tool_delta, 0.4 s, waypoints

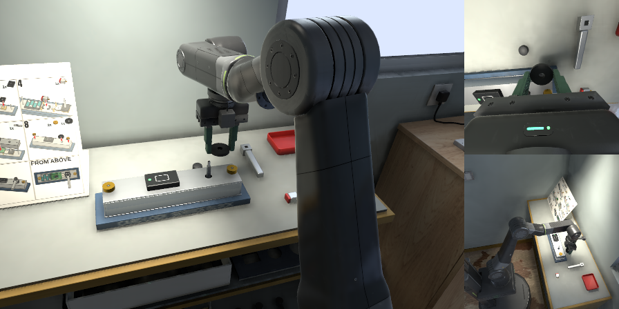R 5 484 717, 0 100 -1, 95 0 31, 47. Base. Camera 587, 4 58 82, 100 -7 0

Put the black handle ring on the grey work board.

R535525561500501499490 B500500500
